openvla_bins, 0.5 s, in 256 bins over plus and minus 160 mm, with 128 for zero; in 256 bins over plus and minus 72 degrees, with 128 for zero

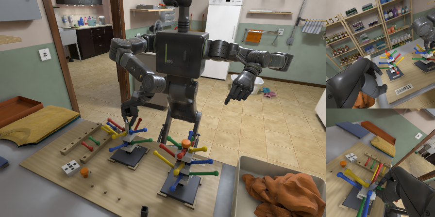R -150 63 784, -8 92 39, -89 -24 39, 0, tips 15 35 123, 16 57 125, 7 44 67, -9 40 59, -20 38 54. L 266 -33 728, -43 82 38, 38 -22 90, 18, tips 15 -24 124, 16 -70 125, 6 -44 74, -10 -40 66, -22 -39 60. Base. Camera 644, 2 -86 -50

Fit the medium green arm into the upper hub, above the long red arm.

127 130 132 126 127 129 0 128 128 128 128 128 128 128 128 128 128 128 128 128 128 128 128 128 128 128 128 128 47 128 128 128 128 128 128 128 128 128 128 128 128 128 128 128 128 128 128
